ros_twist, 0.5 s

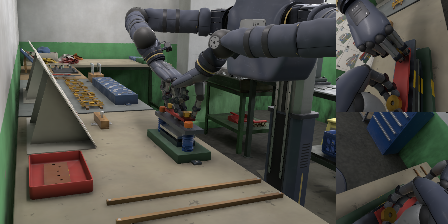R 390 -21 123, 0 0 -100, -43 90 0, 18, tips 14 30 124, 23 63 125, 6 62 125, -10 42 56, -22 42 51. L 402 99 122, 0 0 -100, -43 90 0, 18, tips 16 -30 124, 24 -62 125, 5 -63 125, -10 -42 56, -22 -42 51. Base. Camera 917 944 352, -46 -86 -23, -89 46 3

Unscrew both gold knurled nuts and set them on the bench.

right_twist: {linear: {x: 0.000, y: 0.001, z: 0.000}, angular: {x: 0.01, y: 0.01, z: 0.41}}
right_gripper: {position: 0.003}
right_thumb: {thumb_x: 0.000, thumb_y: 0.000, thumb_z: 0.000}
right_index: {index_x: 0.000, index_y: 0.000, index_z: 0.000}
right_middle: {middle_x: 0.000, middle_y: 0.000, middle_z: 0.000}
right_ring: {ring_x: 0.000, ring_y: 0.000, ring_z: 0.000}
right_little: {little_x: 0.000, little_y: 0.000, little_z: 0.000}
left_twist: {linear: {x: 0.000, y: 0.000, z: 0.000}, angular: {x: 0.00, y: -0.01, z: 0.41}}
left_gripper: {position: 0.003}
left_thumb: {thumb_x: 0.001, thumb_y: -0.015, thumb_z: -0.011}
left_index: {index_x: -0.001, index_y: 0.009, index_z: -0.004}
left_middle: {middle_x: 0.000, middle_y: 0.005, middle_z: -0.003}
left_ring: {ring_x: 0.001, ring_y: -0.002, ring_z: -0.002}
left_little: {little_x: 0.000, little_y: 0.000, little_z: 0.000}
cmd_vel: {linear: {x: 0.000, y: 0.000}, angular: {z: 0.000}}
